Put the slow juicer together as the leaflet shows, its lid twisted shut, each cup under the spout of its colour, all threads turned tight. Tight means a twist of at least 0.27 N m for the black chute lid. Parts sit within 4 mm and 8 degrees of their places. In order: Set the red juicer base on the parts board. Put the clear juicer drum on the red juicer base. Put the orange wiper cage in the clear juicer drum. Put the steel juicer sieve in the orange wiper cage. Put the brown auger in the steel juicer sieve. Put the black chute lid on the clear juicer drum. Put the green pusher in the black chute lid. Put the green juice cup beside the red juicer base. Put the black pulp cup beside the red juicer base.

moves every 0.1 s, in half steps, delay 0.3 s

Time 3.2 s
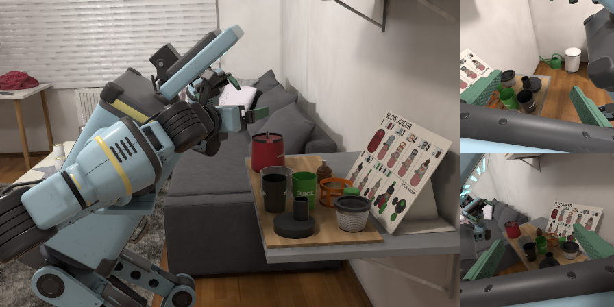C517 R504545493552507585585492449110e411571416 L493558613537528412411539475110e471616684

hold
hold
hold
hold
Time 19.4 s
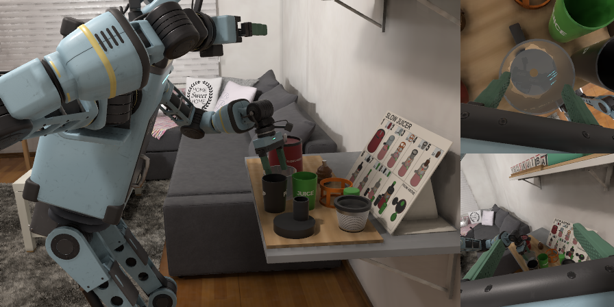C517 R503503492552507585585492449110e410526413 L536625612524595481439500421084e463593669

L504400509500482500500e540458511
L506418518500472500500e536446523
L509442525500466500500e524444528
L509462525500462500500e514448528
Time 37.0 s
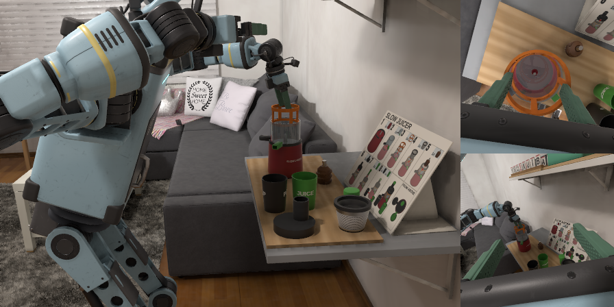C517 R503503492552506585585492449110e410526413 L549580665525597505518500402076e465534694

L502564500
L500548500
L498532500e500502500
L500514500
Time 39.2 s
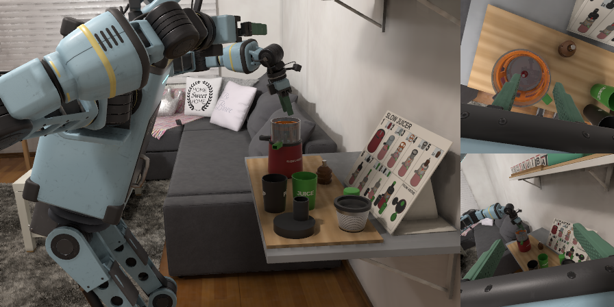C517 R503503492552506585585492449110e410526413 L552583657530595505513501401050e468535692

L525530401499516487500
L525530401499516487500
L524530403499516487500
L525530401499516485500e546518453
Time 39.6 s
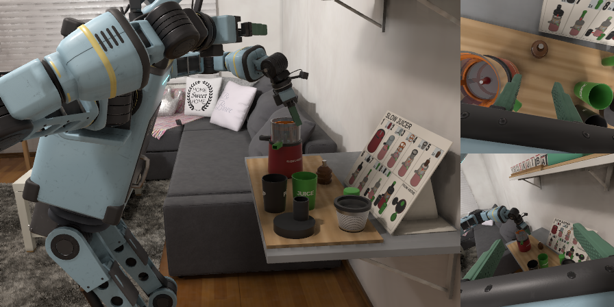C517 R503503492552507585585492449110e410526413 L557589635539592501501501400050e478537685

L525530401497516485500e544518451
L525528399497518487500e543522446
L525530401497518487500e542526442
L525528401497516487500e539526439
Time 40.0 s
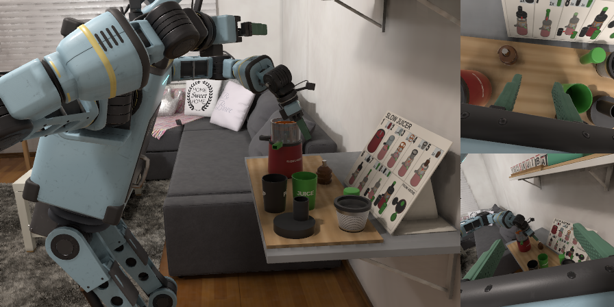C517 R503503492552506585585492449110e410526413 L563595613547588495489501401050e488542676

L523530399497516487500e535528436
L525528399497516487500e532528433
L525530399495516487500e530530433
L523530401494516488500e526530432
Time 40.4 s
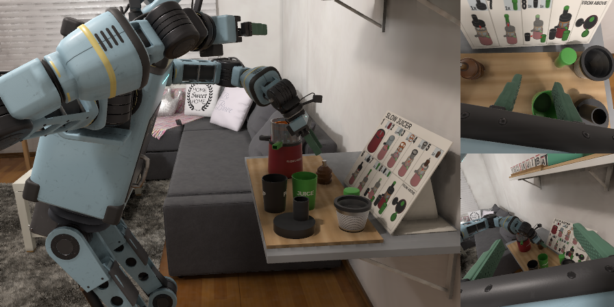C517 R503503492552507585585492449110e410526413 L568602591554583487477500403050e497547664

L523528401494516488500e520530429
L524524405495516487500e516526430
L522526413494514488500
L516520432496512491500
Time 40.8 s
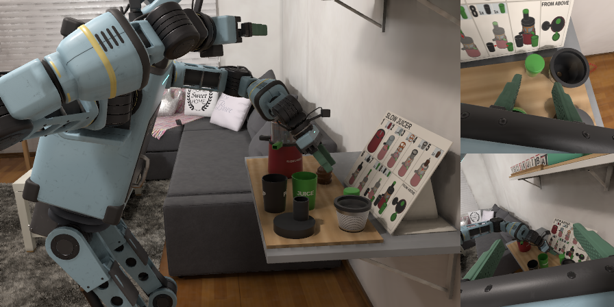C517 R503503492552507585585492449110e410526413 L573608569559578478465500406050e504553649

L511510453497508493500
L505506479
hold
L502500500
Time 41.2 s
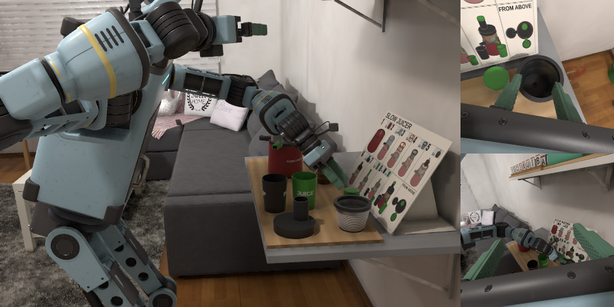C517 R503503492552507585585492449110e410526413 L577613551562572469455500411050e507558634

hold
L502502498
L515514497
L528530494498500500500
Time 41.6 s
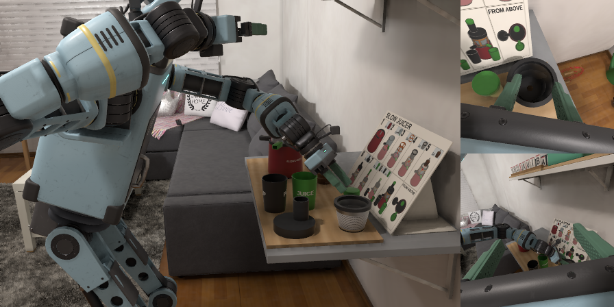C517 R503503492552506585585492449110e410526413 L578614548563571468454500411050e507559632

L528540492
L518544492
L511540496
L507534497500500500515
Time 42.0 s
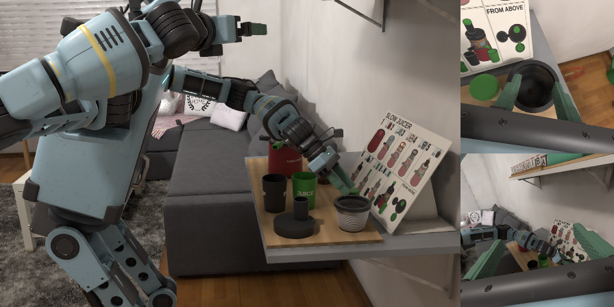C517 R503503492552506585585492449110e410526413 L581617547563571467454500411050e507561629

L502522498
L500510500
hold
hold
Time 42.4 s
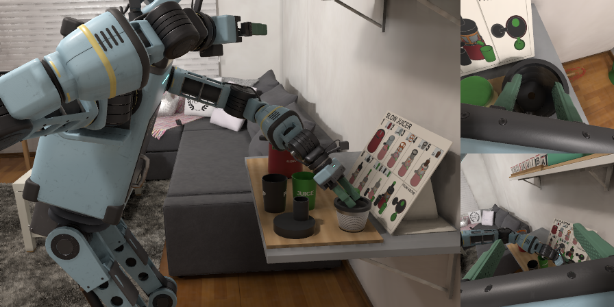C517 R503503492552506585585492449110e410526413 L584626546563571467454500411054e506565624

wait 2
L500500500500500502509
L500494500
L500474502e506480508
L500450502500500500500e511466515
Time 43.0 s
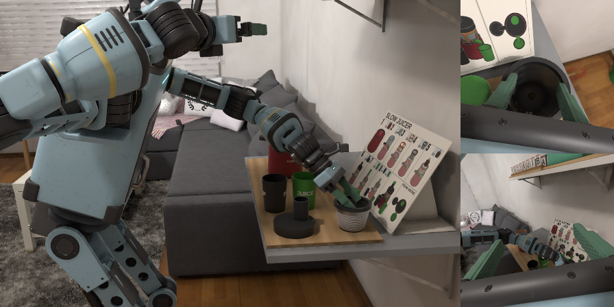C517 R503503492552506585585492449110e410526413 L584626546563570467454500411063e505566624

L500422502
L496410507500498500500
L493404529500494500500
L486416554500488500500
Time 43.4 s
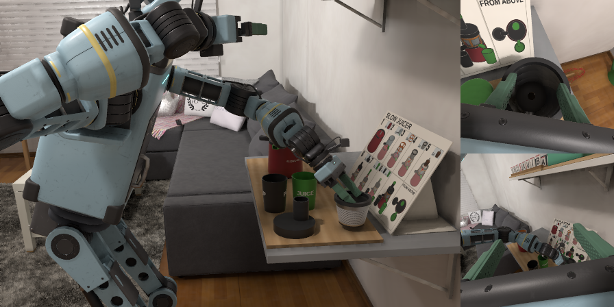C517 R503503492552506585585492449110e410526413 L584621546563570467454499411065e507562625

L482430578500484500500e493460574
L478448589500482500500e486466579
L475460599500480500500e478474579
L475464601500478500500
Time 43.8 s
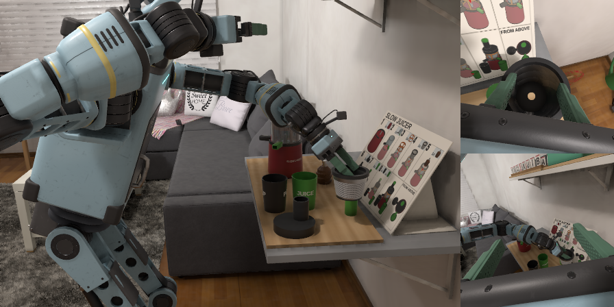C517 R503503492552506585585492449110e410526413 L582602552564570470458500409065e508553635

L472464602500478500500
L472468602502478502500
L474466603502478500500e464478570
L472468602500478500500e460476569
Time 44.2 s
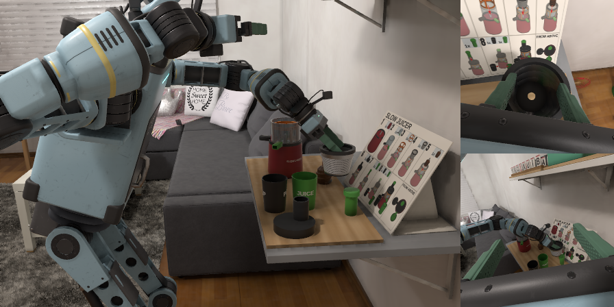C517 R503503492552506585585492449110e410526413 L577592572568570479472499404065e503547652

L472468602500478500500
L472466602500478500500
L473466600500478500500
L472466602500478500500e447480553
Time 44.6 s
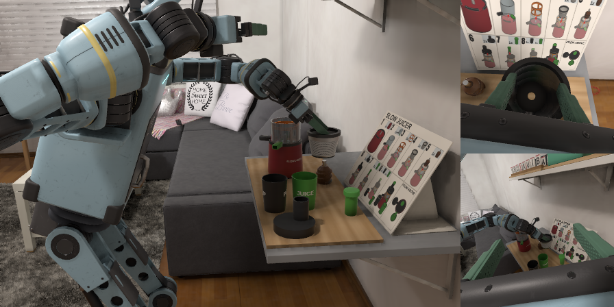C517 R503503492552506585585492449110e410526413 L571585594570570491487500401065e495543667

L473466600500478502500e445478551
L473466600500478500500e442480548
L471468602502478500500
L471466600502480500500
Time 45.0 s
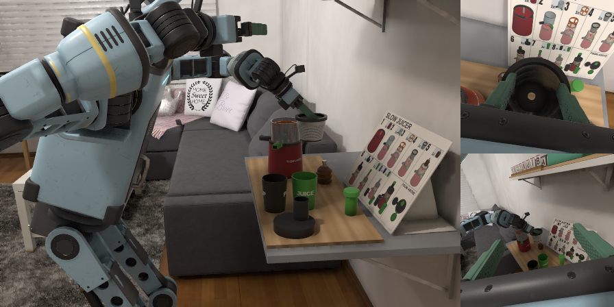C517 R503503492552506585585492449110e410526413 L565577616571570502503499400065e484539680

L471470602500478502500
L471474600500478500500
L472480602500478500500
L471494598500480500500
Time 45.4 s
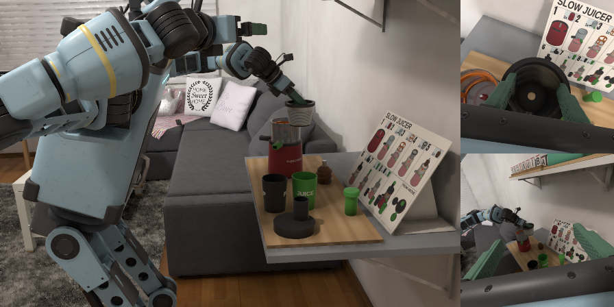C517 R503503492552506585585492449110e410526413 L559570638570570513519500402065e471536690

L478522577500484500500
L485552550502490500500
L495568523e485512505
L498568508500498500500e496508501
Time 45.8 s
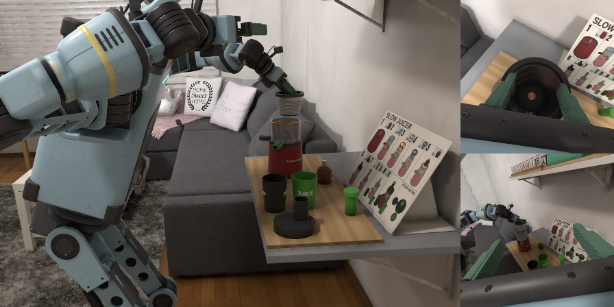C517 R503503492552506585585492449110e410526413 L553566660567571524534499406065e458535697

L500560502
L498548500
L498524498
hold
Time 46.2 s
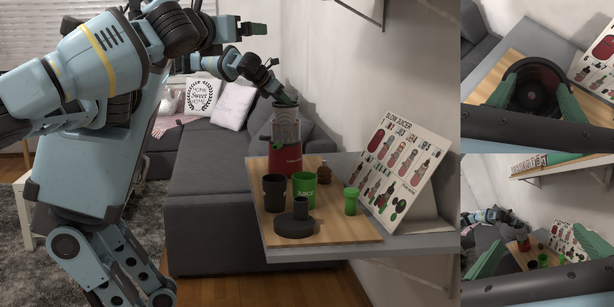C517 R503503492552506585585492449110e410526413 L551579667565571527539500408065e454538698

L500500500
L500500500
hold
L500506500
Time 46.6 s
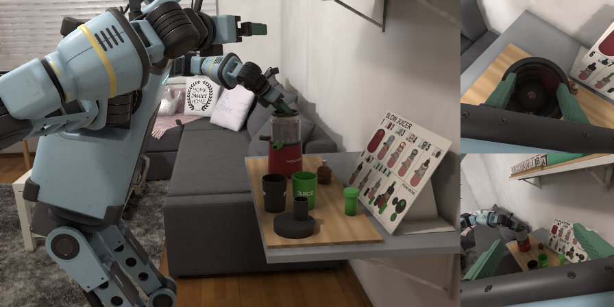C517 R503503492552506585585492449110e410526413 L551585666565571527539500408065e454539698

L498522500
L498528500
L500516500
L500504500
hold
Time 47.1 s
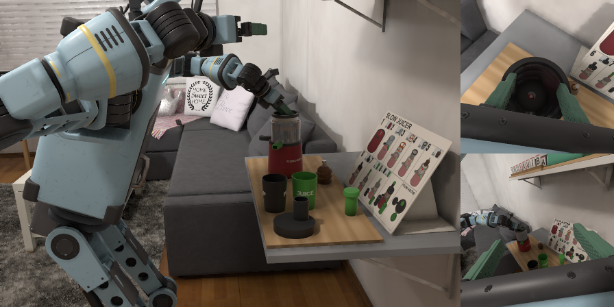C517 R503503492552506585585492449110e410526413 L551587666565571527539500408065e454540698

hold
L500502500
L500506500
L500512500
L500516500
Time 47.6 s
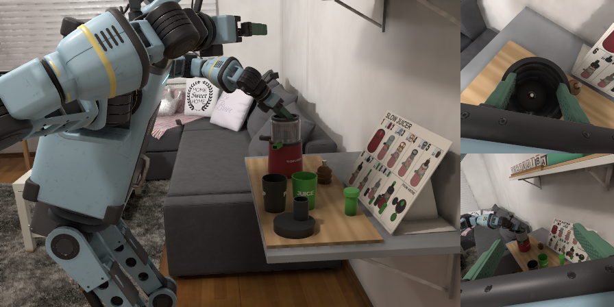C517 R503503492552506585585492449110e410526413 L551590666565571527539500408065e454541698

L500518500
L498518500
hold
hold
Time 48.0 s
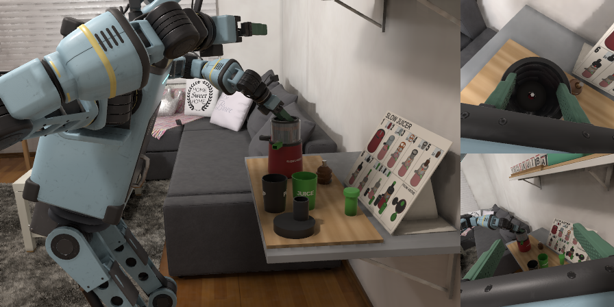C517 R503503492552506585585492449110e410526413 L551593667565571527539500408065e454541698

L500502500
L500502500500500500490
L500500500500500500490
L502498500500500500493
hold
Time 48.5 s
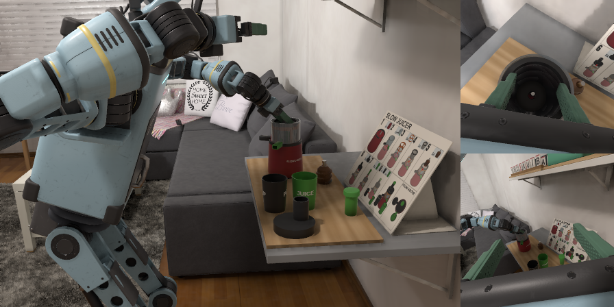C517 R503503492552506585585492449110e410526413 L551594666565571527539500408065e454542698

hold
hold
hold
hold
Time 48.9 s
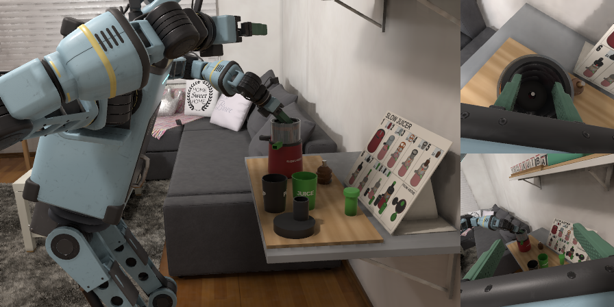C517 R503503492552506585585492449110e410526413 L551594666565571527539500408050e455542698

L500474500
L500448498
L509426490
L520422476500500502526
L542448452e561484477
L558484433500500502500e585492462
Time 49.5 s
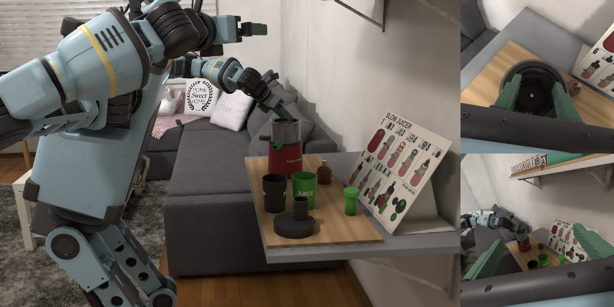C517 R503503492552506585585492449110e410526413 L551588666566570527539500408050e454541698

L566516425e591506453
L562536428500500502500e583514449
L557554431
L554560436500500502500
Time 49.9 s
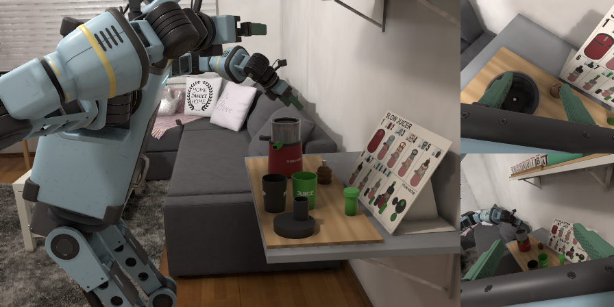C517 R503503492552506585585492449110e410526413 L559578657565571527538500408076e465538693

L545574445
L536582457
L522590476
L508586492e510534482
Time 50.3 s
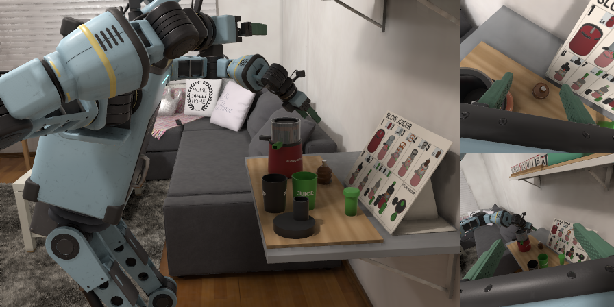C517 R503503492552507585585492449110e410526413 L572588642563573527539500408076e482542682

L500570498
L498548498
L498526500
L500508502
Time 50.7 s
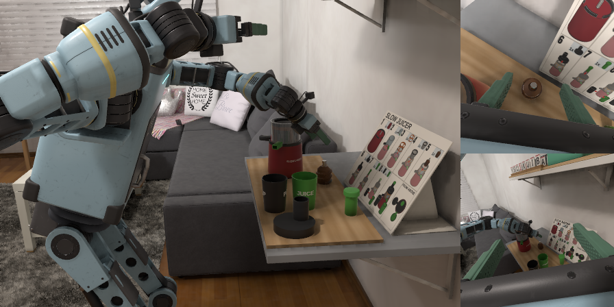C517 R503503492552507585585492449110e410526413 L577606636563573527539500408076e488551674

hold
hold
L511528505500500502460
L522554511
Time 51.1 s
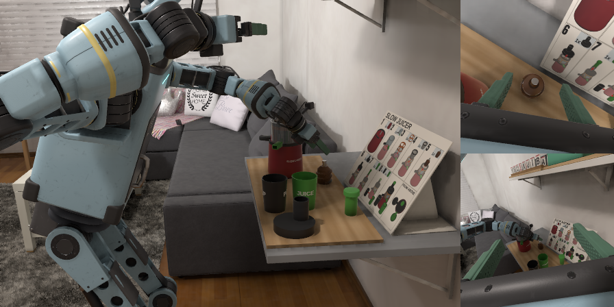C517 R503503492552506585585492449110e410526413 L577613636563573527539500408076e488554673

L521562509
L513552505498500500460
L506532501498500500460
L500512502500500500473
